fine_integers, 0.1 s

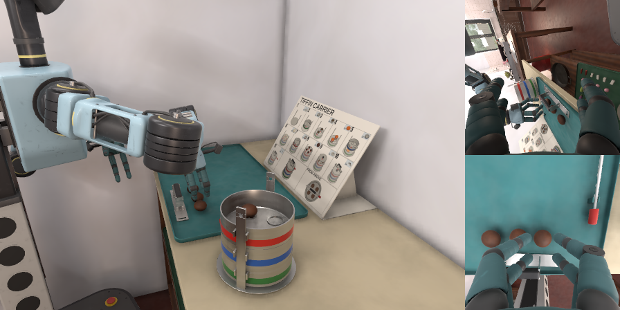R 364 -245 71, 13 -4 -99, -33 -94 0, 32, tips 19 -24 131, 19 24 131, -19 24 131, -19 -24 131. L 218 5 107, -20 -88 -42, 27 36 -89, 112, tips 19 66 131, 19 -66 131, -19 -66 131, -19 66 131. Base. Camera -61 -971 523, 56 74 -38, 79 -61 -1
36429,-24519,7056,30698,-5192,2130,3215,1854,-2391,13103,1857,2444,13090,-1857,2381,13107,-1857,-2374,13086,21757,506,10703,-5321,-25784,16800,11170,1857,6609,13105,1857,-6609,13104,-1857,-6605,13106,-1857,6611,13103,0,0,0

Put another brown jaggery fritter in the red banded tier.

36569,-24614,5587,30699,-5207,2127,3217,1854,-2395,13100,1857,2449,13084,-1857,2391,13103,-1857,-2317,13076,21772,490,10698,-5320,-25775,16814,11170,1857,6609,13105,1857,-6611,13103,-1857,-6611,13103,-1857,6611,13103,0,0,0
